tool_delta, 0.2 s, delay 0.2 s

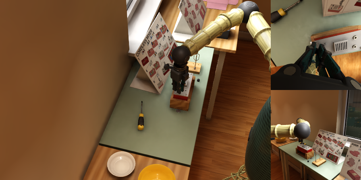R 181 1237 1126, 1 100 -1, 72 0 69, 10. Base. Camera 1393, -3 74 67, 100 4 0

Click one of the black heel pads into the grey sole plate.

R524529521499500499490 B500500500
